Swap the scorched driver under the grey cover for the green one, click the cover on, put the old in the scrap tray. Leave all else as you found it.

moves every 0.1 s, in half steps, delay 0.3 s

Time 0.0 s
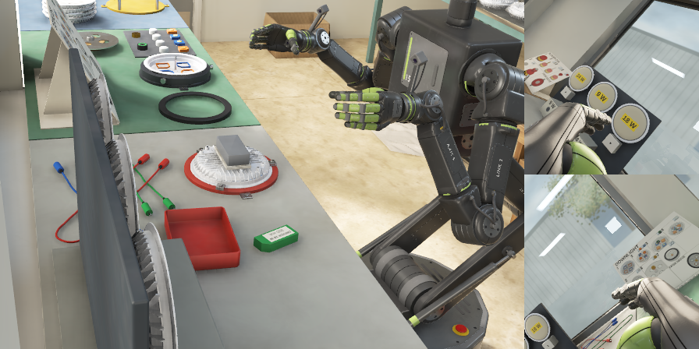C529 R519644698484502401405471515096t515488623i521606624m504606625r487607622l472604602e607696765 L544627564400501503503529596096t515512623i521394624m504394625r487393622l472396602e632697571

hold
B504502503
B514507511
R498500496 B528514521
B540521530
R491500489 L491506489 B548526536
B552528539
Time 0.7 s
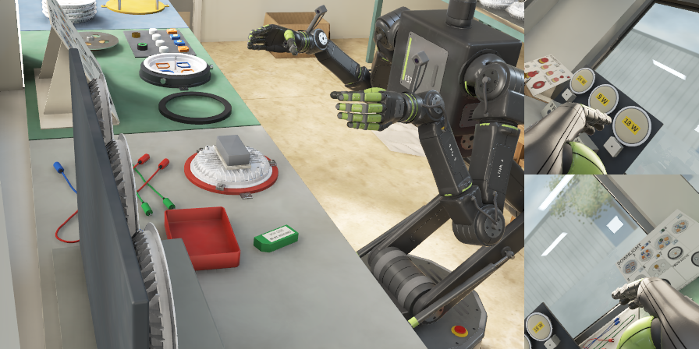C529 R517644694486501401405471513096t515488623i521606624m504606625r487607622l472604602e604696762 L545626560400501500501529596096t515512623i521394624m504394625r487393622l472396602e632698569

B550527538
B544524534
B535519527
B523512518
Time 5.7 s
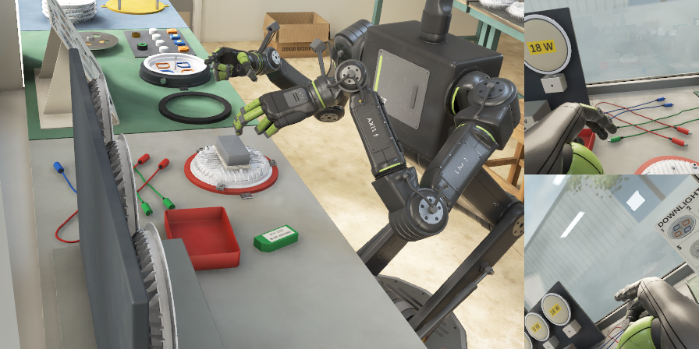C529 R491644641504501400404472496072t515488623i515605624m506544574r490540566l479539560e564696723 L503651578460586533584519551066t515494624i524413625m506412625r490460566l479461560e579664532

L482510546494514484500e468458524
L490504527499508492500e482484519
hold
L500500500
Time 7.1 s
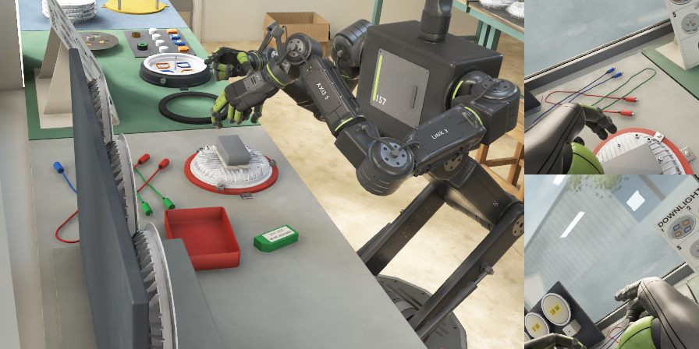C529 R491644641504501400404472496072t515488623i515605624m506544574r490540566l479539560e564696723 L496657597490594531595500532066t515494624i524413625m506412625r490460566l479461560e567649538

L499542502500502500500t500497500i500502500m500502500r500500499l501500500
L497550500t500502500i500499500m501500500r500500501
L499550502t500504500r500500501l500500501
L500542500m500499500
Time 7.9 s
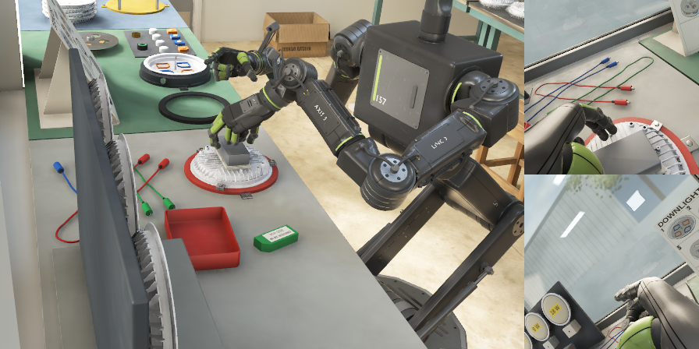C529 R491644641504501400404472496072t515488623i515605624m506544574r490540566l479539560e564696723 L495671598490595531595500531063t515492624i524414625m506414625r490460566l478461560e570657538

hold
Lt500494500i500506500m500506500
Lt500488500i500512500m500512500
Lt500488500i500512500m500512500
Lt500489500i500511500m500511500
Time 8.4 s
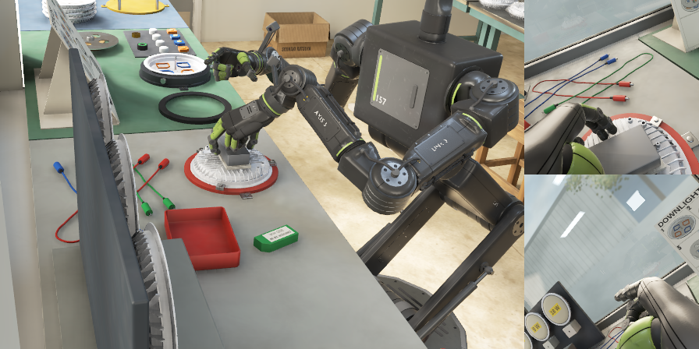C529 R491644641504501400404472496072t515488623i515605624m506544574r490540566l479539560e564696723 L495674598490595531595500531063t515492624i524414625m506414625r490460566l478461560e571659538

Lt500496500i499502500m500503499
L503500500t501485497i499507498m500507497r500500497l501500498
Lt502474493i498512497m500512495
Lt502472493i499514497m500514496r500500497l501500497
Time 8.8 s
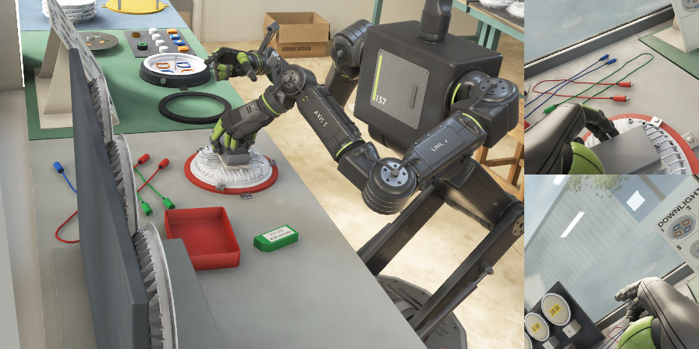C529 R491644641504501400404472496072t515488623i515605624m506544574r490540566l479539560e564696723 L495674598490595531595500531047t515485625i524423626m506423627r490460566l478461560e571659538

Lt502471493i499516497m499516496r500500497
Lr500500497l501500498
Li498516497r500500497l501500498
Lr500500497l500500498
hold
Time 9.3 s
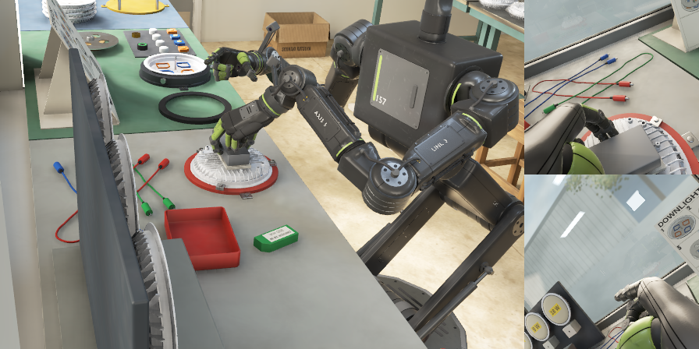C529 R491644641504501400404472496072t515488623i515605624m506544574r490540566l479539560e564696723 L495674598490595531595500531045t515483624i524423625m506423625r490460562l479461557e571659538

R501498496502500501500t500505501i500495501 L503496500t503466490i498518496m500518494r500499497l500500498
R496498482509500501500t500512501i500489501 L503486500t504458486i498522495m500522493l500499498
R490496466519500501500t500513501i500486501 L503474500t504457484i498523494m500522492
R482496446536498501500t500513500i500487500 L501460498m499523492r499499499l500499499
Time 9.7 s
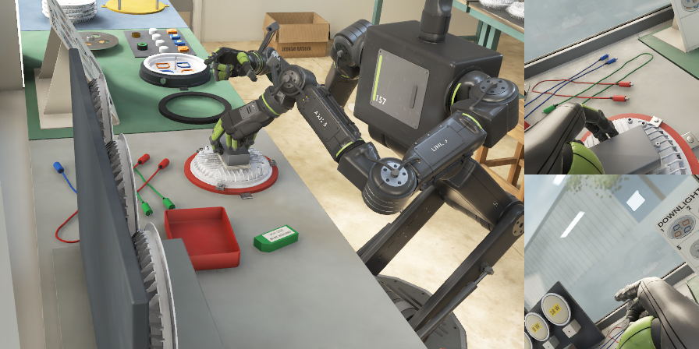C529 R491644641504502400404472496072t515488623i515605624m506544574r490540566l479539560e563696723 L495674598490595531595500531045t515483624i524423625m506423625r490460559l479461554e571659538

R477496432548500502500t500512500i500487500 L506452495l500499499
R475496435557502503500t500504500i500498500 L516454482
R479496446561502504500t500513500i500487500m500500499r500500499l500500499 L528456464r500498499l500499499
R487496466558500504500t500505500i500496500m501500500r500501500 L546476442e537490451
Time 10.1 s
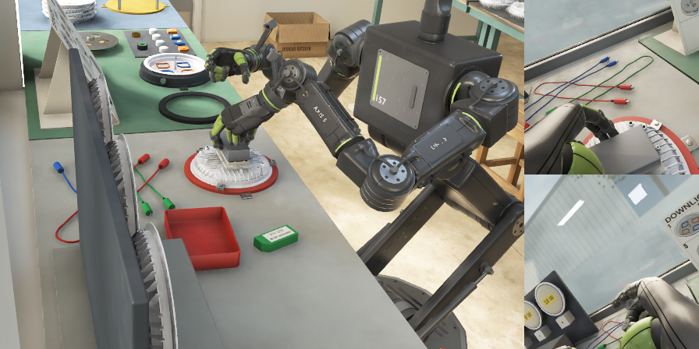C529 R488645632505521402405472489047t515504624i516588625m506544574r490540566l479539560e544688726 L495668598490595531595500531044t515482624i524423625m506423625r490459557l478459552e570656538

R496496482557500503500m500500501r500500501 L560498425
R506498499554500504500m500500501r500500501e440360519 L567508420
R508498516554502504500 L567510420
R512500531554502504500l500500501 L567510420
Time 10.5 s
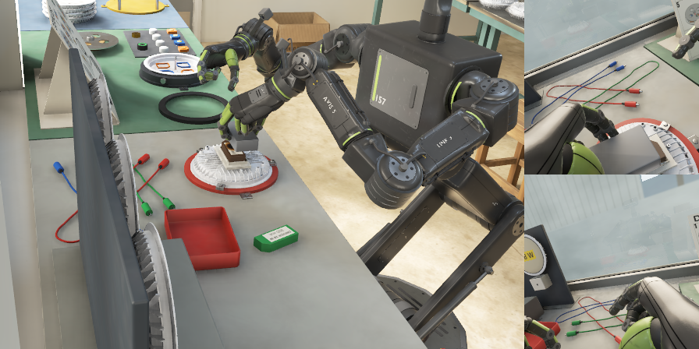C529 R483647623503560420406476478032t515514624i515579625m507544574r490540566l479539559e519664728 L502662589490595531595500531044t515482624i524423625m506423625r490457556l478458551e577654528

R519500543557500503500 L568512414
R524502549554498504500 L567524415
R523500543540498502500 L556550432
R515500530526500501500 L538568456
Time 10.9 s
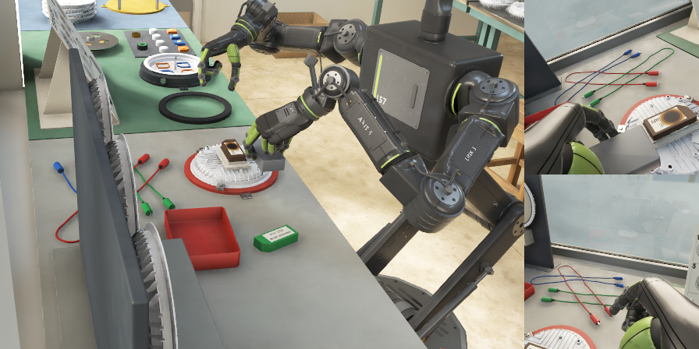C529 R485649628500586450406483471034t515513624i515580625m506544575r490540566l479539560e511648726 L516665571490594531595500531044t515482624i524423625m506423625r490457556l478458551e597658516

R507500515 L519566479
L505556493
R502498501 L500542500
L500526500t502473493i499514497m500514496
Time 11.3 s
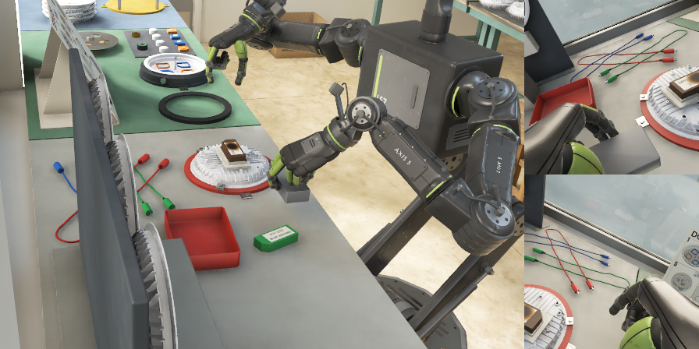C529 R488649637499596473406490467034t515513624i515580625m506544575r490540566l479539560e509645724 L526674559490594531595500531044t515482624i524423625m506423625r490457556l478458551e612663513

Lt500495500i500502500m500503500
Lt500502500i500498500m500498500
L502500501t500503500i500496500m500496500
Lt500509499i500492500m500492500r500501501l500501501
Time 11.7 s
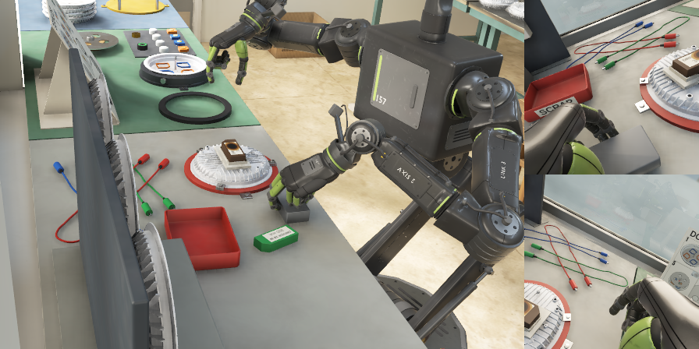C529 R488650638499597474406490467034t515513624i515580625m506544575r490540566l479539560e509645724 L527684559490594531595500531045t515483624i524423625m506423625r490457556l478458551e616667514

Lt500509500i500491500m500491500r500500503l500500503
Lt500505500i500497500m500497500r500501504l500501504
L503498500t500499500i500501500r500502507l501503504
Li500503500m500503500l501502505
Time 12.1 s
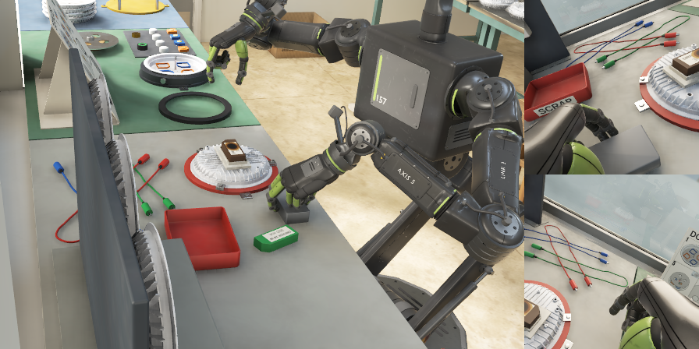C529 R488649638499597474406490467034t515513624i515580625m506544575r490540566l479539560e509645724 L527684559490594531595500531058t515490624i524416625m506417626r490458557l478459552e616667514

Lr500501504
Lr500500502
Lr500500502l500500502
hold
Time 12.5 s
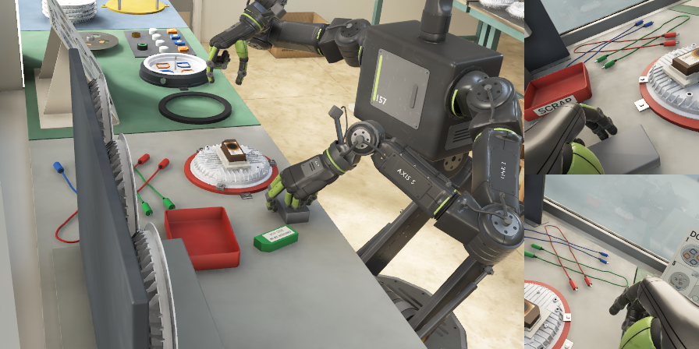C529 R488649638499597474406490467034t515513624i515580625m506544575r490540566l479539560e509645724 L527684559490594531595500531060t515491624i524416625m506416626r490460564l478461557e616667514

hold
hold
R504496498 Ll501500500
hold
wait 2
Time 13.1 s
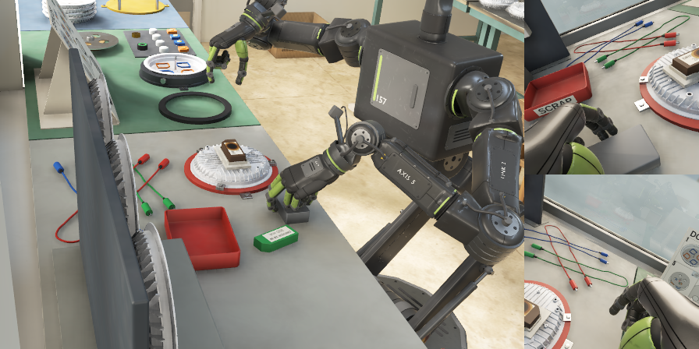C529 R488649638499597474406490467034t515513624i515580625m506544575r490540566l479539560e509645724 L527684559490594531595500531060t515491624i524416625m506416626r490460566l478461560e616667514

R505502486501500498500t500503500i500497500m500500499l500500499 L500482500t500501500i500499500m500498499
R507508466500500497500t500507500i500493500m500500498r500500498l500500498 L501466498500498500500
R510518438498500496500t500503500i500497500m500500499r500500499l501500500 L500446493498490499500m500499500
R512524418496500492500t500499500i500502500m500500501 L499436487497480498500t500495500i500505500m500505500
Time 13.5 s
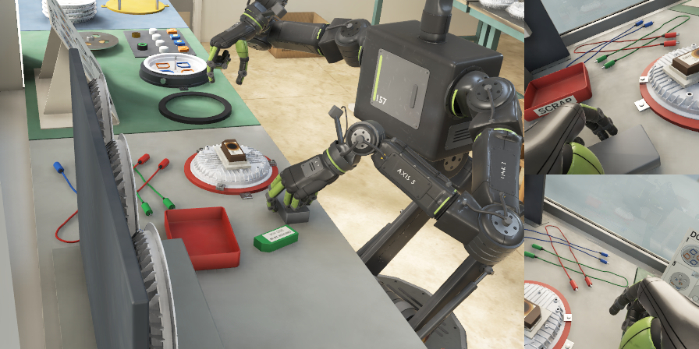C529 R489650637499597474406490467033t515513624i515580625m506544575r490540566l478539560e507646722 L527683559490594531595500531060t515491624i524416625m506416626r490460566l479461560e616667513

R516530401497502490500m500500501r500500501l500500501e455518404 L499448480495464497500m500505500
R517532392497502490500e461514399 L497470473495448494500t500498500i500501500m500501500
R518530398496502492500e472518402 L498486469493442493500t501491500i499503500m500503500r500500499l500500499
R515526410495502494500 L496492468493440493500t500500501i500501500m501500500r500501500l500500499e455466505
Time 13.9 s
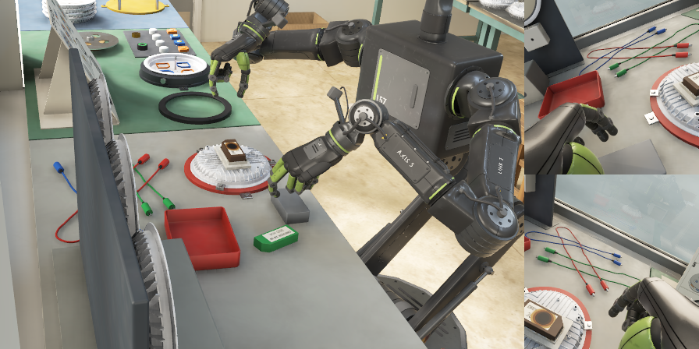C529 R491654623504596472406494467030t515516624i515578625m506544574r490540565l479539559e501651710 L527673557488595529591499541056t515489624i524418625m506417625r490460566l479461560e612663513

R512518435496502495500 L496496470493440493500t500493500i500505500m500504500r500500499e460444498
R510512458498500496500 L496496470493440493500t500503500i500499500m500501500r500500501l500500501e458430500
R507506480 L495496469494442491500i500499500e458430504
R502500494497500500500 L493496468495440489500m500499500e457434509
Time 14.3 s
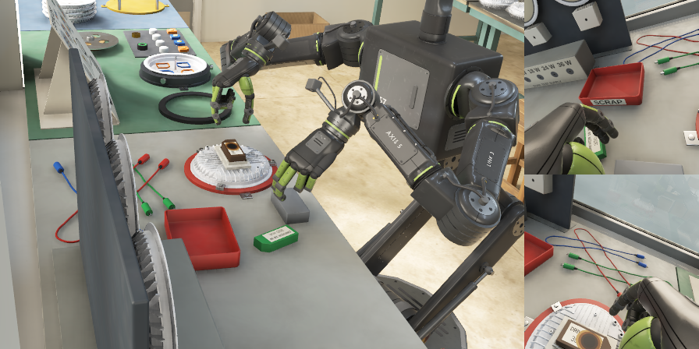C529 R494661601509595470405500469032t515515624i515579625m506544574r490540566l478539560e494655686 L525670548483597516561498580049t515484625i524421625m507420625r490460566l479461559e601654513

L493496468497440490500e459424513
L495496469499442492500e467412511
Re500498503 L494496467500440490500e468410517
L494496467501440488500e468424524
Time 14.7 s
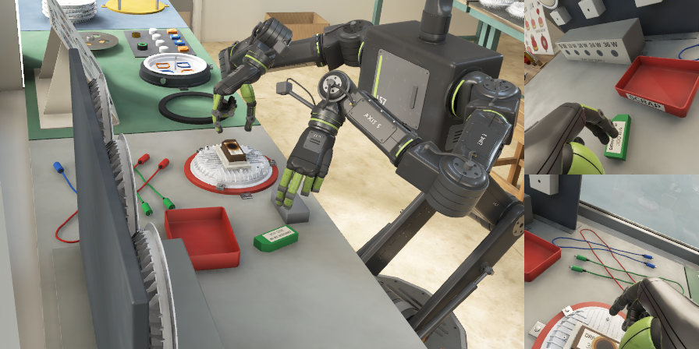C529 R495662598510595469405500469032t515515624i515579625m506544574r490540566l478539560e494656683 L524670542485599506526498597050t515486624i524421625m506421625r490460566l479461560e594643514

L494496467503440490500e466438530
L493496468501442491500e467448533
L493496468501440491500e467454536
L493498468503442490500e469462537
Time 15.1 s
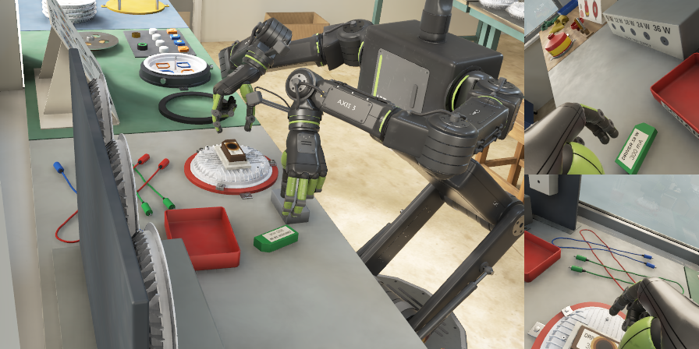C529 R495662598510595469405500469032t515515624i515579625m506544574r490540566l478539560e494655684 L523670534491600500481498598051t515486624i524421625m506420625r490460566l479461560e587625517

L495498472503452492500e472474532
L498498479502464494500e477486525
L501498488500480497500e487492515
hold
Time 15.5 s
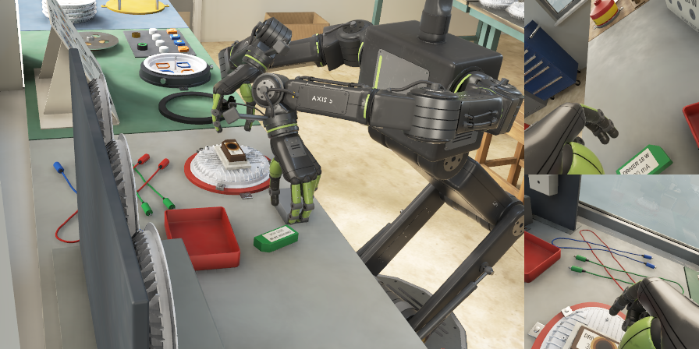C529 R495662598510595469405500469032t515515624i515579625m506544574r490540566l478539560e494656684 L521670527498600500441499581051t515486624i524421625m506420625r490460566l479461560e580615525

hold
hold
hold
hold
